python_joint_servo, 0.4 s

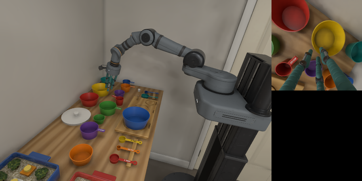R joints 32 -21 67 62 -13 44 86, 732 -194 73, 22 -6 -97, 93 -28 23, 32. Torso joints 903. Base. Camera 315 812 608, 18 -88 -45, -97 -24 9
arm.servo_j([0.562, -0.371, 1.172, 1.080, -0.231, 0.761, 1.501])
arm.gripper.move(0.032)
torso.move(0.903)
base.move(0.000, 0.000, 0.000)

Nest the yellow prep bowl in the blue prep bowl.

arm.servo_j([0.551, -0.355, 1.208, 1.044, -0.229, 0.761, 1.496])
arm.gripper.move(0.000)
